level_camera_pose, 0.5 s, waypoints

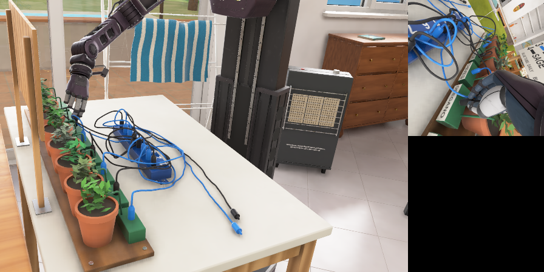R -348 453 1113, -27 96 -11, 35 -1 -94, 1, tips 14 33 103, 20 48 105, 5 46 104, -8 34 52, -18 33 48. Base. Camera 536, 4 40 92, 100 -9 0
R413613528473596489535499406001t500500500i500500500m500500500r500500500l500500500 B500500500

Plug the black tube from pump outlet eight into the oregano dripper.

R413616529473596489535500406000t500504499i499498499m500499500
